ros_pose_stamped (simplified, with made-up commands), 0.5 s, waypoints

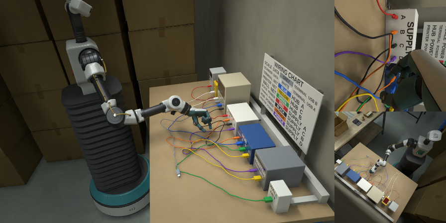R 491 -590 912, 17 -69 -70, 97 23 1, 15, tips 15 26 124, 15 68 125, 7 43 74, -10 40 66, -21 39 59. Base. Camera 13 -1457 1658, 25 81 -53, 93 -36 -10
pose: {position: {x: 0.4908, y: -0.5904, z: 0.9117}, orientation: {x: 0.574, y: 0.722, z: -0.238, w: 0.306}}
gripper: {position: 0.0145}
thumb: {thumb_x: 0.0149, thumb_y: 0.0260, thumb_z: 0.1242}
index: {index_x: 0.0152, index_y: 0.0677, index_z: 0.1254}
middle: {middle_x: 0.0066, middle_y: 0.0435, middle_z: 0.0740}
ring: {ring_x: -0.0097, ring_y: 0.0401, ring_z: 0.0661}
little: {little_x: -0.0214, little_y: 0.0388, little_z: 0.0592}
base: {forward: 0.0000, left: 0.0000, turn_left: 0.000}

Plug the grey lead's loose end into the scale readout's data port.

pose: {position: {x: 0.4122, y: -0.6993, z: 0.9034}, orientation: {x: 0.717, y: 0.577, z: -0.303, w: 0.247}}
gripper: {position: 0.0144}
thumb: {thumb_x: 0.0151, thumb_y: 0.0260, thumb_z: 0.1242}
index: {index_x: 0.0151, index_y: 0.0679, index_z: 0.1254}
middle: {middle_x: 0.0066, middle_y: 0.0435, middle_z: 0.0736}
ring: {ring_x: -0.0098, ring_y: 0.0401, ring_z: 0.0656}
little: {little_x: -0.0212, little_y: 0.0388, little_z: 0.0593}
